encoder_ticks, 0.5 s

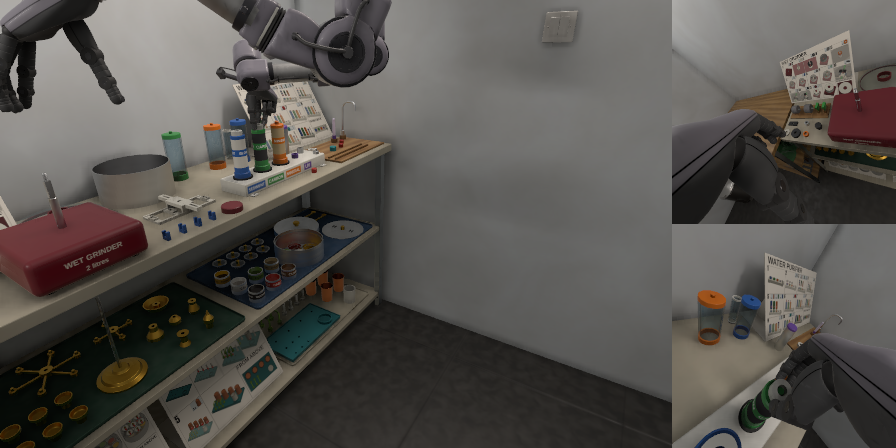R joints -8 0 98 -37 -98 112, 324 -383 1005, 11 -4 -99, -38 -93 0, 24, tips 15 26 124, 22 65 125, 5 66 125, -12 43 56, -28 40 51. L joints 19 3 107 3 -89 1, 553 285 1184, 0 0 -100, -100 0 0, 96, tips 15 12 123, 26 -105 124, 5 -106 125, -16 -106 122, -40 -102 103. Torso joints 716. Base. Camera 301 899 1252, -15 -89 -42, -98 17 -3
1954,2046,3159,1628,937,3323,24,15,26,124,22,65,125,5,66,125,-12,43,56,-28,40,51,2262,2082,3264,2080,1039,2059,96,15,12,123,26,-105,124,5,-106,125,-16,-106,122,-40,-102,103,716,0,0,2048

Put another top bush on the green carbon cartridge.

1953,2046,3158,1629,939,3324,28,15,25,124,22,68,125,5,68,125,-12,42,57,-27,40,51,2262,2082,3264,2081,1039,2059,96,15,12,123,26,-105,124,5,-106,125,-16,-106,122,-40,-102,103,716,0,0,2048
